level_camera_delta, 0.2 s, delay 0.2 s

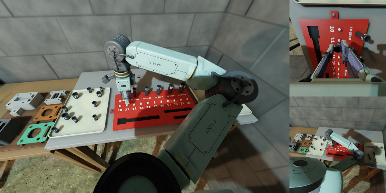R -88 383 345, -1 100 0, -13 0 99, 20. Base. Camera 459, 0 73 69, 100 0 0

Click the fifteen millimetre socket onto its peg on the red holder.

R610497519500500499480 B500500500
